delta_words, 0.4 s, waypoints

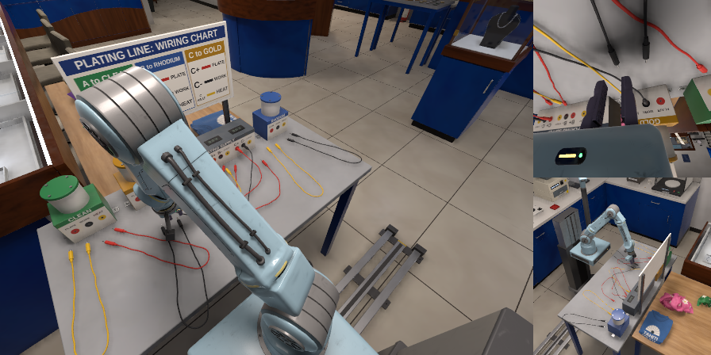R -304 637 436, -14 96 23, -84 0 -54, 22. Base. Camera 714, 0 72 69, 100 0 0

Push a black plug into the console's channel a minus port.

R right 1 down 23 near 2 cw 1 B500500500
